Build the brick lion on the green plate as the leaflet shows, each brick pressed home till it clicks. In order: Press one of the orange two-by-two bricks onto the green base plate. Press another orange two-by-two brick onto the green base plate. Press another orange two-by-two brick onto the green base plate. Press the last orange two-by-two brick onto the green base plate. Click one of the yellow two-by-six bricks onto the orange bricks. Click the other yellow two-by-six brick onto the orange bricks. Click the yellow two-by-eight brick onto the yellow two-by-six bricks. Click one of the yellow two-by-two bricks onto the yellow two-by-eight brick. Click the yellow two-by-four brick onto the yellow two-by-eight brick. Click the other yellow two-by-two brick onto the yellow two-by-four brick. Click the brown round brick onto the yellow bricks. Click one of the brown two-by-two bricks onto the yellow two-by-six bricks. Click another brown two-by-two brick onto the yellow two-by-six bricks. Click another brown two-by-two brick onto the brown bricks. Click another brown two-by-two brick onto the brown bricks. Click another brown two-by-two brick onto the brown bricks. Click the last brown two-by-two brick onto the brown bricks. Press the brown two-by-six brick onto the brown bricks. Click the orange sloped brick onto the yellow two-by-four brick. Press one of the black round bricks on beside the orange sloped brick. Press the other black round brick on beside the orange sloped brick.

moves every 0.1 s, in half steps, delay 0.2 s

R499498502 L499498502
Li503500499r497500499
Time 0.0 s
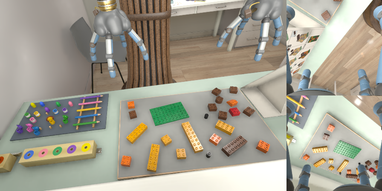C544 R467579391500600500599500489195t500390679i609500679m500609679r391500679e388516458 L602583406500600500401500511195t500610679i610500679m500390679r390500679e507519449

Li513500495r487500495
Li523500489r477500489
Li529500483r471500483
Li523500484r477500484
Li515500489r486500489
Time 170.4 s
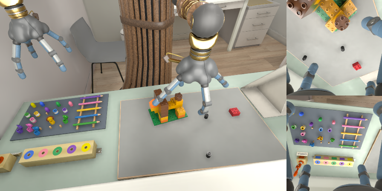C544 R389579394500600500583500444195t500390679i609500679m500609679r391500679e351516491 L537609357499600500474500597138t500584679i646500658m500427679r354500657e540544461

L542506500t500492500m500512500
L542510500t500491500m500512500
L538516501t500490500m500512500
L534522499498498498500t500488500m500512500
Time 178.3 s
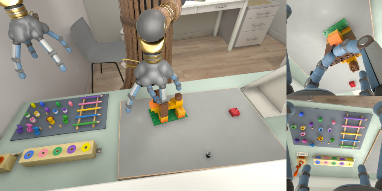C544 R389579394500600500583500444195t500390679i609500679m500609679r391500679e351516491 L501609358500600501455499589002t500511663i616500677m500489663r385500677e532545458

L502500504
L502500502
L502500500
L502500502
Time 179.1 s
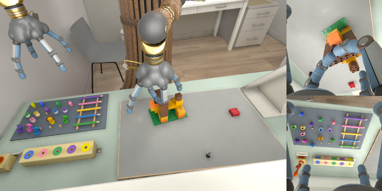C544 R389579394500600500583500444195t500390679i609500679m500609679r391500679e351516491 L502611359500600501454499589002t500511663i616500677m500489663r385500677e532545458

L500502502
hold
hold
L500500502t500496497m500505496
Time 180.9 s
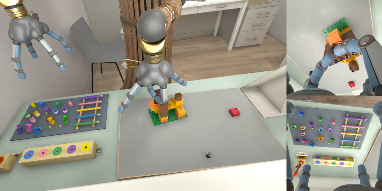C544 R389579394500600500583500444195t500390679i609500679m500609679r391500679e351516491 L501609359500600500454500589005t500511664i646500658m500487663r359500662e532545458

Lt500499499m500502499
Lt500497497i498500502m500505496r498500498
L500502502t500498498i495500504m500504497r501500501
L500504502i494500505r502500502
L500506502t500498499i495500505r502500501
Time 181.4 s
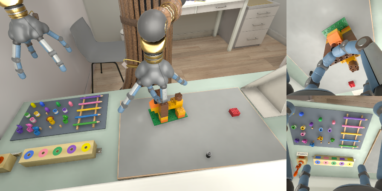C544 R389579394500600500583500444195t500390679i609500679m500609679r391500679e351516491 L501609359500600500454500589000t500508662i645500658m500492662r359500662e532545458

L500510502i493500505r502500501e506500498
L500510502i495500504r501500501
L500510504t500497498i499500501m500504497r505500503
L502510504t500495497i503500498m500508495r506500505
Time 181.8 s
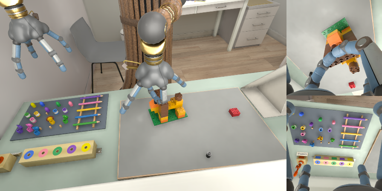C544 R389579394500600500583500444195t500390679i609500679m500609679r391500679e351516491 L501611359500600500454500589000t500507662i637500665m500492662r362500664e533545458

Lt500494497i501500499m500510494r507500505
L502510502t500494497i496500503r508500505
Li495500504r505500503
L502506504t500495497i495500503m500509495r503500502
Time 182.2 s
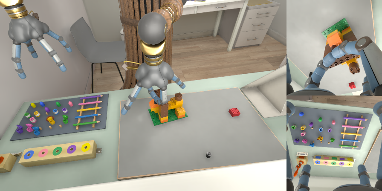C544 R389579394500600500583500444195t500390679i609500679m500609679r391500679e351516490 L501611359500600500454500589000t500506661i635500667m500492661r367500669e533545458

L502498504t500499499i501500499m500504497r496500497
L502486502t500507501i509500493m500495500r488500492
L506474498t500512501i512500491m500489501r486500490
L516468487t500511501i512500491m500489501r487500490
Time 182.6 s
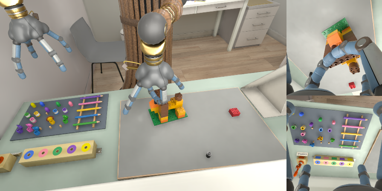C544 R389579394500600500583500444195t500390679i609500679m500609679r391500679e351516490 L501611359500600500454500589000t500507662i631500669m500492662r370500670e533545458

L535480467498500500500i508500493
L554496446m500496501r495500496
L566510433498502498500t500501500i503500497
L569516429
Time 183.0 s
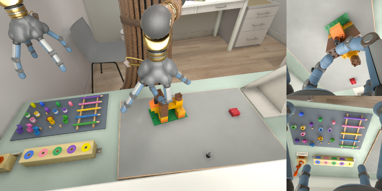C544 R389579394500600500583500444195t500390679i609500679m500609679r391500679e351516491 L505606355499600500455500589017t500519663i644500660m500482662r356500660e530546456

L571520429r498500498
L571520429496500498500
L571520429496500496500i504500496
L571522431
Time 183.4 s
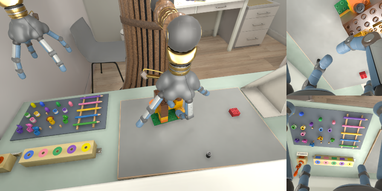C544 R389579394500600500583500444195t500390679i609500679m500609679r391500679e351516491 L520610339499600500456500590019t500520663i643500660m500481663r356500659e513545444

L569524429496500496500
L567530431
L560540440496500496500
L550550452
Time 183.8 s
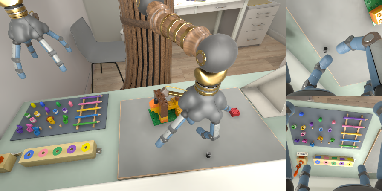C544 R389579394500600500583500444195t500390679i609500679m500609679r391500679e351516491 L535615324499600499456501590019t500520663i643500660m500481663r356500659e502539423

L531550473496500496500
L512542490
L502524500
hold
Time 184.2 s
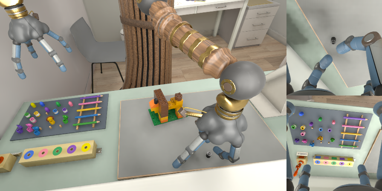C544 R390579393500600500583500444195t500390679i609500679m500609679r391500679e351516491 L546626313500600498456502590019t500520663i643500660m500481663r356500659e504533408

hold
hold
L498512500
L498526500
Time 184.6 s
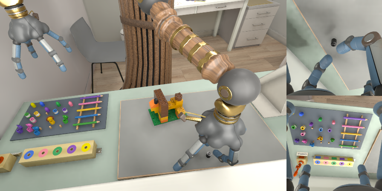C544 R389579394500600500583500444195t500390679i609500679m500609679r391500679e351516491 L546629313501600497456503590019t500520663i643500660m500481663r356500659e505533408

L500532502
L500530502
L498516502e499492486
hold
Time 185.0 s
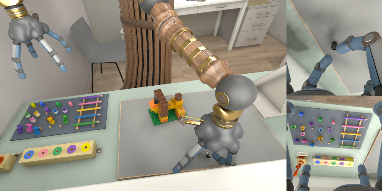C544 R390579393500600500583500444195t500390679i609500679m500609679r391500679e351516491 L546635312501600497456503590019t500520663i643500660m500481663r356500659e506532405

hold
hold
Lt500497500i503500497m500502500r498500498
Lt500495500m500505500
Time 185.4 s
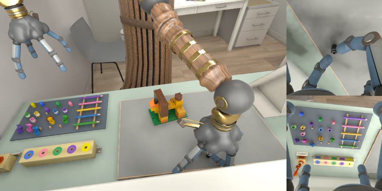C544 R389579394500600500583500444195t500390679i609500679m500609679r391500679e351516491 L546637312501600497456503590019t500520663i643500660m500481663r356500659e506532405

hold
Lt500495500i503500497m500505500
Lt500495500m500505500
L500498504t500495500m500505500
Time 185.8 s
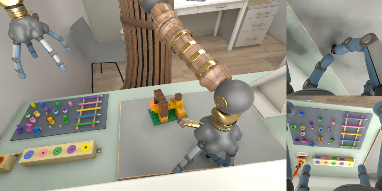C544 R390579394500600500583500444195t500390679i609500679m500609679r391500679e351516491 L546637312501600497456504590011t500515663i643500661m500485663r357500660e506532405

Lt500495500m500505500
Lt500495500m500505500
Lt500499498m500503497
Lt500497496i501500499m500507494r501500500
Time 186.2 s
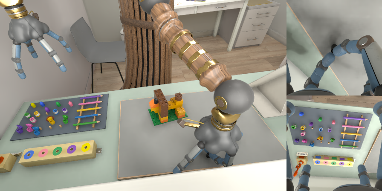C544 R389579394500600500583500444195t500390679i609500679m500609679r391500679e351516491 L546637312501600497456504590002t500510664i642500661m500488664r357500660e506532405

Lt500494493i497500502m500511490r505500504
Li493500505r508500506
Li493500505r506500505
Li496500503r504500503
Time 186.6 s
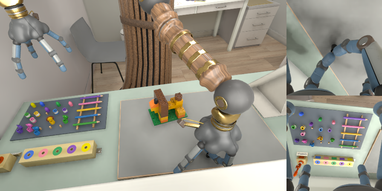C544 R390579393500600500583500444195t500390679i609500679m500609679r391500679e351516491 L546637312501600497456504590002t500511663i635500667m500489663r365500666e506532405

Li499500500r502500501
L498492502i501500499
L498486502r502500501
L498476504i503500498r505500503
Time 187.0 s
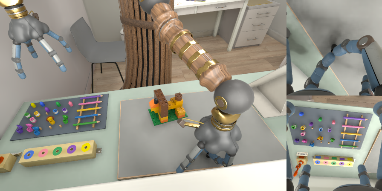C544 R389579394500600500583500444195t500390679i609500679m500609679r391500679e351516491 L546637312501600497456504590002t500511663i627500672m500489663r370500670e506532405

L496464508
L483446521500496500500r506500503
L467432537500490500500
L454432552500482500500r503500502
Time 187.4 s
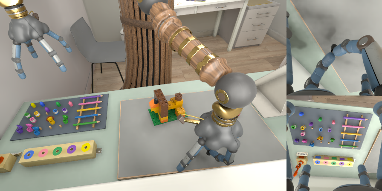C544 R390579393500600500583500444195t500390679i609500679m500609679r391500679e351516491 L545631313501600496456504589002t500511663i625500674m500489663r374500673e504533407

L446442562502478500500r505500502
L440452566502476500500
L440458566502476502500r502500501
L439462568502476502500r503500501e547524578
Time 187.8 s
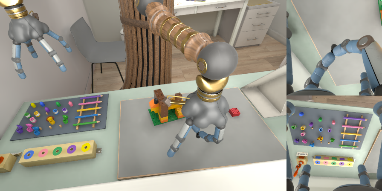C544 R389579394500600500583500444195t500390679i609500679m500609679r391500679e351516491 L533616326503600496442505581002t500511663i626500673m500489663r381500676e502541429

L437462570502476502500
L437462572502476502500
L437460572502476504500
L437460572502476504500
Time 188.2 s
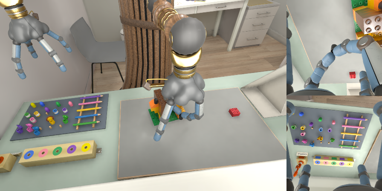C544 R389579394500600500583500444195t500390679i609500679m500609679r391500679e351516491 L521608338504600496430505571002t500511663i626500673m500489663r384500677e512545443

L437462570502476502500
L439472568502478502500
L442484564502480502500
L456510554502486502500
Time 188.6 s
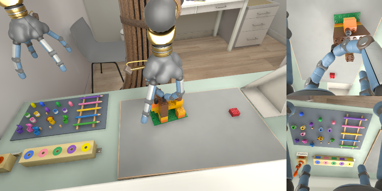C544 R389579394500600500583500444195t500390679i609500679m500609679r391500679e351516490 L507600353504600496418505557002t500511663i626500673m500489663r384500677e528546455

L471534537
L489546520502498502500
L500544508
L502528504
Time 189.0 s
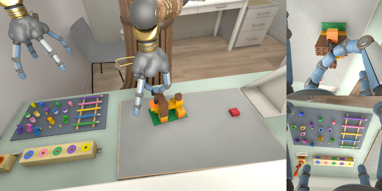C544 R389579394500600500583500444195t500390679i609500679m500609679r391500679e351516490 L499605363504600497414505550002t500511663i626500673m500489663r384500677e537545460

hold
hold
hold
L504500500500500502500
L508504498500500504500
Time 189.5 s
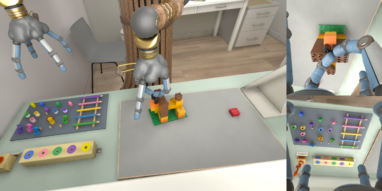C544 R389579394500600500583500444195t500390679i609500679m500609679r391500679e351516491 L499609363503600498414504550002t500511663i626500673m500489663r384500677e537545461

L508504498e504498496
L506502500
L504502502
L502502502
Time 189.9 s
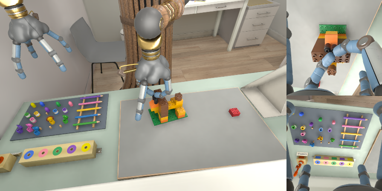C544 R389579394500600500583500444195t500390679i609500679m500609679r391500679e351516491 L500610362501600498414502550002t500511663i626500673m500489663r384500677e538544461

L500502502
L498504502
L500506502
L500508502
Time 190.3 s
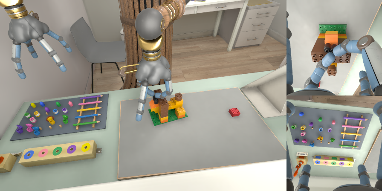C544 R389579394500600500583500444195t500390679i609500679m500609679r391500679e351516491 L501610362501600498414502550002t500511663i626500673m500489663r384500677e538544461

hold
hold
hold
Lt500494496i502500498m500507495
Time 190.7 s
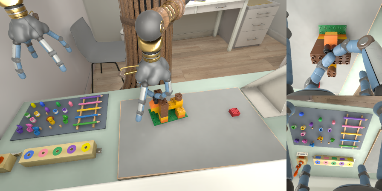C544 R389579394500600500583500444195t500390679i609500679m500609679r391500679e351516491 L501611362501600498414502550002t500511663i626500673m500489663r384500677e538544461

L500498502t500498499i501500499m500503499
L500496502t500501500i501500500m500499500
L500494502t500502500
L500490502502500502500t500503500m500497500
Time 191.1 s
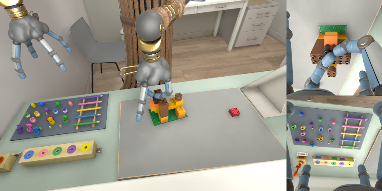C544 R389579394500600500583500444195t500390679i609500679m500609679r391500679e351516491 L501611362501600498414502550002t500511663i623500674m500489663r384500677e538544461

L502488502504500504500t500504500i507500495m500496500r491500496
Li513500491m500496500r481500490
L500496502i513500490r480500488
Li513500490r484500490
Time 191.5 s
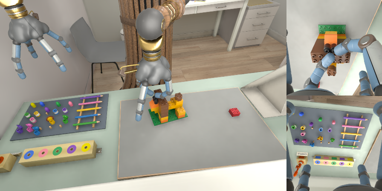C544 R389579394500600500583500444195t500390679i609500679m500609679r391500679e351516491 L501610362500600500413500550007t500514663i626500673m500487663r383500676e537544460

Li510500492r489500491
Lt500497499i508500494m500503500r490500491
Lt500494499m500505500
Lt500495500r495500496
